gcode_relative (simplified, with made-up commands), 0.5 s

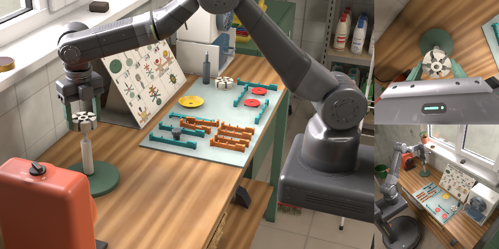R 684 216 195, 0 0 -100, -55 -84 0, 68. Base. Camera 2 1255 859, 31 -82 -49, -94 -35 1

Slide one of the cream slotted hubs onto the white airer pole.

G91 G1 X0.3 Y0.1 Z-12.3 A0.0 B0.0 C0.0 S57.8
